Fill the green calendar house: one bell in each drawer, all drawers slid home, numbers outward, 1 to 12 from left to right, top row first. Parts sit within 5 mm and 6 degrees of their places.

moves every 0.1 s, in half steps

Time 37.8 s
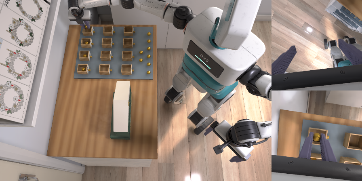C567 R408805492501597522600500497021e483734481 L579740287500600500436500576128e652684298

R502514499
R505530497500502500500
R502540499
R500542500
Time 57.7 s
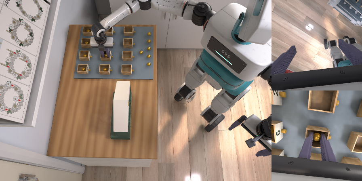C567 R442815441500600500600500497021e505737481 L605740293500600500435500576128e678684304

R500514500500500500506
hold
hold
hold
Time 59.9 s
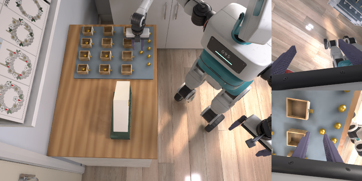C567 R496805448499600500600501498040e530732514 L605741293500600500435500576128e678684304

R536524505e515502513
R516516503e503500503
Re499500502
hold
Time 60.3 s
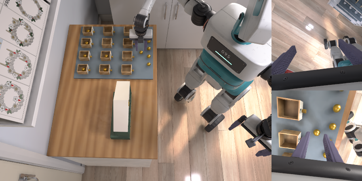C567 R499807448499600500600501498040e532732515 L605740293500600500435500576128e678684304

R500502500
R500504500
R500512500
R500524500
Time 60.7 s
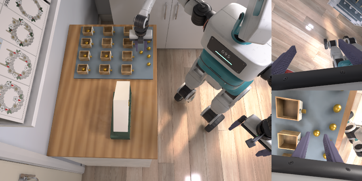C567 R499808448500600500600500498040e532732515 L605740293500600500435500576128e678684304

R500534500
R500538500
R500532500
R500524500
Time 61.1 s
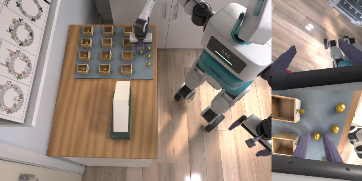C567 R499817448500600500600500498040e531732514 L605740293500600500435500576128e678684304

R500512500
R500504500
hold
R500500500500502500460
hold
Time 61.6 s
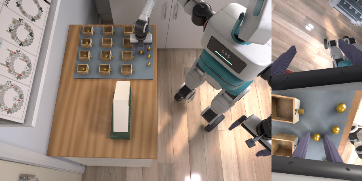C567 R499818448500600500600500497040e530732514 L605740293500600500435500576128e678684304

R500500500500500500500
hold
hold
hold
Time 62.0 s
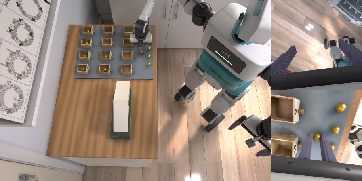C567 R499818448500600500600500497021e530732514 L605740293500600500435500576128e678684304

hold
hold
R500480500
R498458499
R496440501
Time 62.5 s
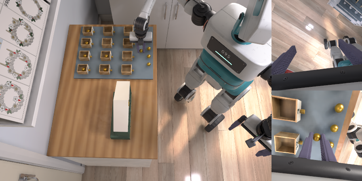C567 R498812448500600500600500497021e531732515 L605740293500600500435500576128e678684304

R486434504
R461454513
R433478522
R415494527
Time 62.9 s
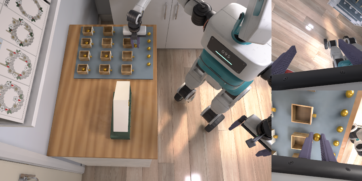C567 R488803451501600500600499497021e531732514 L605740293500600500435500576128e678684304

R405500530
R403500531
R401500531
R401502531
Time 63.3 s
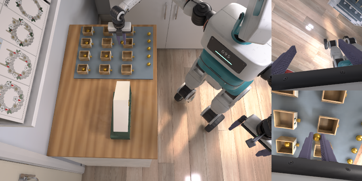C567 R466803458501600500600499497021e524733508 L605740293500600500435500576128e678684304

R401502531
R403502531
R410504529e460498452 Le502500501
R433510522
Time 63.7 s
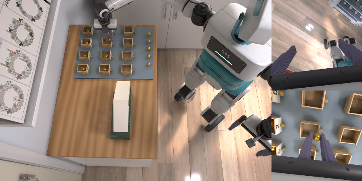C567 R447803464501600499600499497021e515734498 L605740293500600500435500576128e679684304

R456510514
R481510507
R493504502
hold
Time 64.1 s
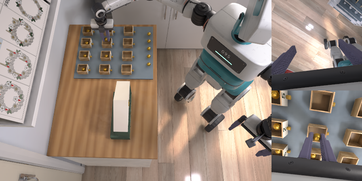C567 R443805466500600500600500497021e512734495 L605740293500600500435500576128e678684304

hold
R500516500
R500532500
R500540500
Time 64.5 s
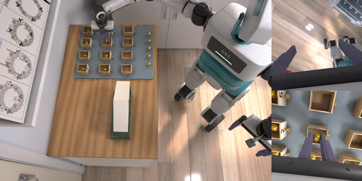C567 R443810466500600500600500497021e512734494 L605740293500600500435500576128e678684304

R500540500
R501534498
R501526498500500500510
R500514500500500500506
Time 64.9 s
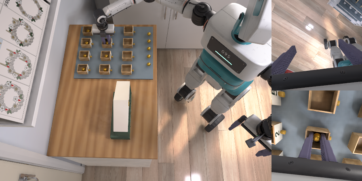C567 R443816466500600500600500497021e511736494 L605740293500600500435500576128e678684304

hold
R500500500
hold
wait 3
R500478500
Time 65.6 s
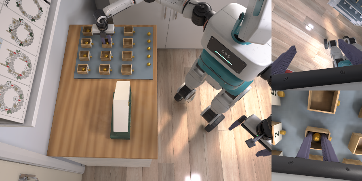C567 R443817466500600500600500497027e511736494 L605740293500600500435500576128e678684304

R500456500
R506438502
R515432505
R539452510
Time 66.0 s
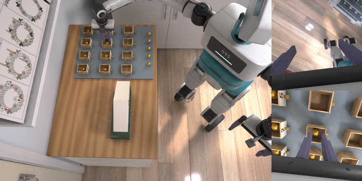C567 R444804466500600500600500497027e513734496 L605740293500600500435500576128e678684304

R566480518500500500513
R587496524
R598504527
R605504527
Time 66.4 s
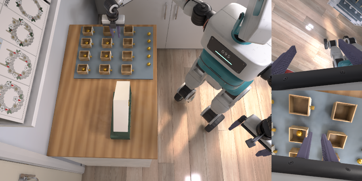C567 R462802471499600500600501497027e526733511 L605740293500600500435500576128e678684304

R606504528e579500557
R606504528e581502551
R605506527e585502544
R605506527e590500540
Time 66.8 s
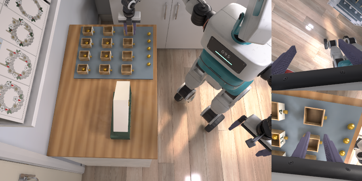C567 R485802477498600500600502497040e545732522 L605740293500600500435500576128e678684305

R606506528e595500533
R603506527e597498525
R595512524e595496518
R570520517e570498511
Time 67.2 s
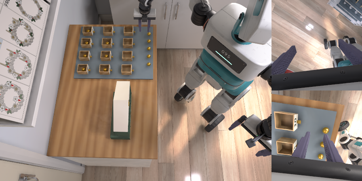C567 R504803482498600500600502497040e567732528 L605740293500600500435500576128e678684304

R539524510
R515518505
hold
R502500501
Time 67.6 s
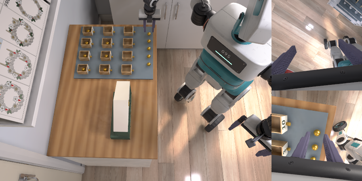C567 R512807484500600500600500497040e572732529 L605740293500600500435500576128e678683304

hold
R500502500
R500512500
R501524498
R501534498
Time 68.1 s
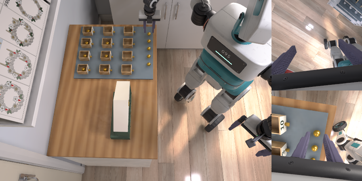C567 R512810484500600500600500497040e572732529 L605740293500600500435500576128e679683304

R502538501
R502532501
R500524500
R500512500e498508499
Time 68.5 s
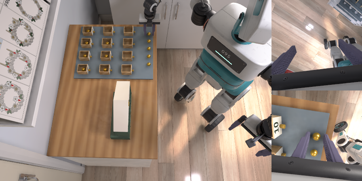C567 R512817484500600500600500497040e570732529 L605740293500600500435500576128e679683304

R500504500
hold
R500500500500500500460
hold
hold
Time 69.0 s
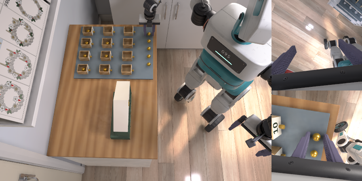C567 R512818484500600500600500497040e570733529 L605740293500600500435500576128e678684304

hold
hold
hold
hold
hold
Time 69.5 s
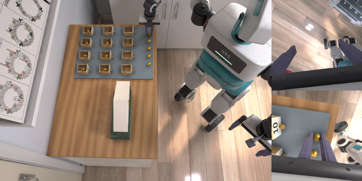C567 R512818484500600500600500497021e570733529 L605740293500600500435500576128e678684304

R500480500
R498458499
R496440501
R487434502e496504501
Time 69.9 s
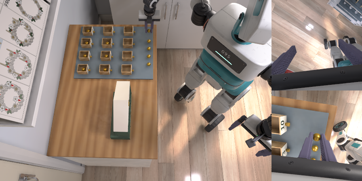C567 R512809484499600500600501497021e572731529 L605740293500600500435500576128e678684304

R461454503
R432478505
R412494507
R401498510
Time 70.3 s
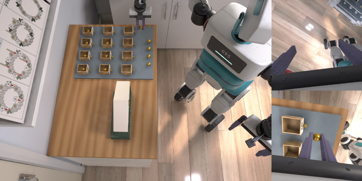C567 R499803485501600500600499497021e560732527 L605740293500600500435500576128e679683304

R398500511
R397500509e422508474
R397502509501498502500
R398502511
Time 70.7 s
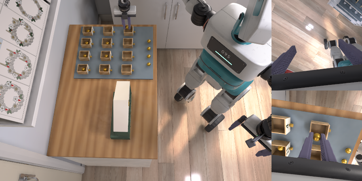C567 R473803487501600499600499498021e543733521 L605740293500600500435500576128e679684304

R398500511
R397500511
R398502511
R407504510
